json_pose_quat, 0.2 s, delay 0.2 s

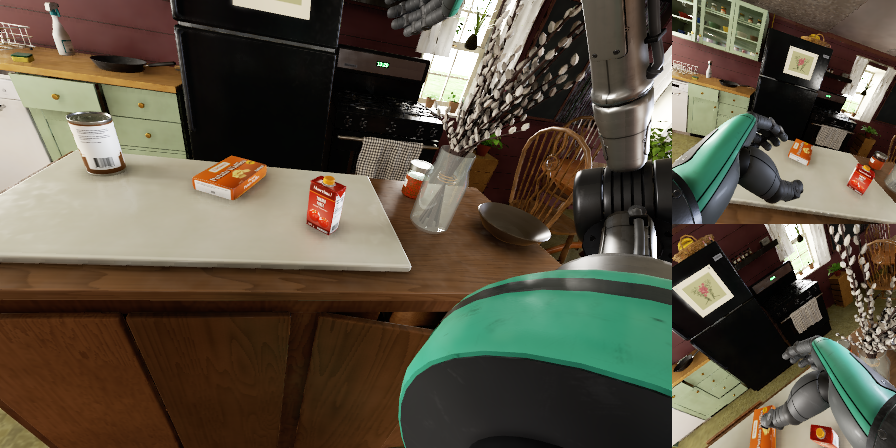R 444 -435 405, 88 14 -46, 13 -99 -6, 85, tips 15 -2 125, 21 97 126, 4 99 125, -12 99 122, -28 99 105. L 543 9 260, -10 -87 -47, -90 28 -33, 60, tips 15 -9 124, 21 -84 126, 4 -84 125, -12 -85 122, -27 -91 108. Camera 158 -67 354, 50 -65 -57, -71 -68 16
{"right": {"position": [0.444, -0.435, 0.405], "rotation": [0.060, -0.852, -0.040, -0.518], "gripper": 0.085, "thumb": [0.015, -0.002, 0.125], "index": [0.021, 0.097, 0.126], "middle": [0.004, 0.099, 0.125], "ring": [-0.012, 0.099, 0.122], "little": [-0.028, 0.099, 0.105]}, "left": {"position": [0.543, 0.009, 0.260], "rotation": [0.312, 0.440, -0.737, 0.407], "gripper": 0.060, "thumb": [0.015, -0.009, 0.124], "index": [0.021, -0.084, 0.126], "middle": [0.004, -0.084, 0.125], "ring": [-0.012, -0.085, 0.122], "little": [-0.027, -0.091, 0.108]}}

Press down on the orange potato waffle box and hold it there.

{"right": {"position": [0.440, -0.431, 0.338], "rotation": [0.051, -0.886, -0.057, -0.458], "gripper": 0.087, "thumb": [0.015, -0.004, 0.124], "index": [0.021, 0.098, 0.126], "middle": [0.004, 0.098, 0.125], "little": [-0.027, 0.099, 0.105]}, "left": {"position": [0.575, -0.074, 0.227], "rotation": [0.223, 0.442, -0.769, 0.404], "gripper": 0.027, "thumb": [0.015, -0.025, 0.124], "index": [0.021, -0.064, 0.126], "middle": [0.004, -0.065, 0.125], "ring": [-0.012, -0.065, 0.122], "little": [-0.027, -0.068, 0.109]}}
